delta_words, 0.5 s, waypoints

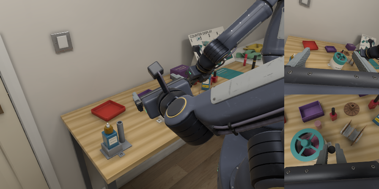R 198 395 832, -27 80 53, 89 -1 45, 18. L 20 241 495, -22 16 96, 92 -30 26, 110. Base. Camera 564, -3 47 88, 100 7 0

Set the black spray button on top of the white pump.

R left 122 up 14 near 84 ccw 26 close 10 L right 0 tipaway 0 B500500500
